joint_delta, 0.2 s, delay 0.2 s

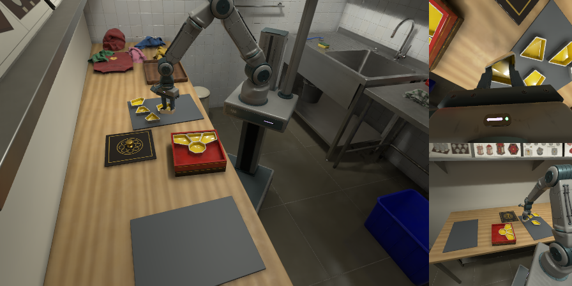R joints 46 32 -5 113 4 36 -51, 358 -358 120, -1 0 -100, -4 -100 0, 37. Torso joints 602. Base. Camera 1237 287 802, -71 -30 -64, -44 90 6

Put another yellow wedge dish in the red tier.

R393501549496459499502505 B500500500
